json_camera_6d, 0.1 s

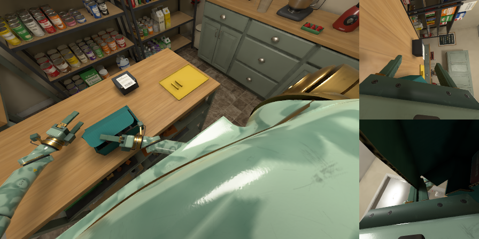R -318 74 502, -94 -20 -28, -31 12 94, 2. L -498 -1 586, 21 -75 62, 39 -52 -76, 86. Base. Camera 623, 0 -48 -88
{"right": {"position": [-0.318, 0.074, 0.502], "rotation": [0.158, -0.971, 0.178, -0.307, 0.123, 0.944], "gripper": 0.002}, "left": {"position": [-0.498, -0.001, 0.586], "rotation": [-0.895, -0.406, -0.185, 0.392, -0.517, -0.761], "gripper": 0.086}, "base": [0.000, 0.000, 0.000]}

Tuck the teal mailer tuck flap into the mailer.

{"right": {"position": [-0.318, 0.073, 0.502], "rotation": [0.163, -0.971, 0.175, -0.321, 0.116, 0.940], "gripper": 0.000}, "left": {"position": [-0.482, 0.000, 0.591], "rotation": [-0.835, -0.534, -0.131, 0.418, -0.462, -0.783], "gripper": 0.086}, "base": [0.000, 0.000, 0.000]}
